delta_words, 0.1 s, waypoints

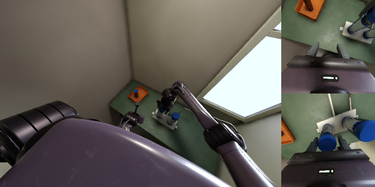R 172 688 318, 0 100 -1, 67 0 -74, 67. L -14 675 264, 19 87 46, 93 -1 -37, 61. Base. Camera 849, 0 82 57, 100 0 0

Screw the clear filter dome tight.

R left 1 up 1 away 1 tipaway 0 L away 1 tipaway 0 B500500500
